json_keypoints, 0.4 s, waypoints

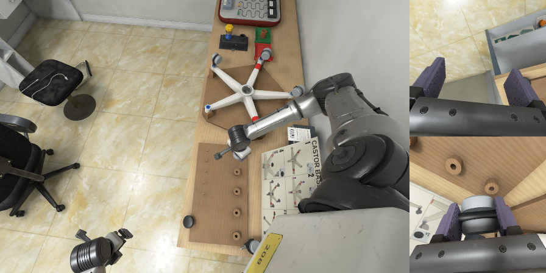R 246 -366 129, -14 -7 -99, 95 -27 -12, 51. L 393 217 167, 0 0 -100, 0 -100 0, 94. Base. Head -52 66. Camera 197 -47 953, 25 -32 -91, -79 -62 0
{"right": {"points": [263.5, -357.8, 247.0, 212.1, -356.2, 132.9, 280.2, -375.6, 124.2]}, "left": {"points": [392.8, 216.9, 286.9, 392.8, 159.7, 167.0, 392.7, 273.7, 166.9]}, "base": [0.0, 0.0, 0.000], "head": [-0.907, 1.152]}

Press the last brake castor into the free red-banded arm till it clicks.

{"right": {"points": [202.8, -539.6, 281.2, 169.6, -521.7, 163.2, 231.2, -523.3, 161.7]}, "left": {"points": [392.9, 216.9, 287.0, 392.9, 159.9, 167.0, 392.9, 273.9, 167.0]}, "base": [0.0, 0.1, 0.000]}
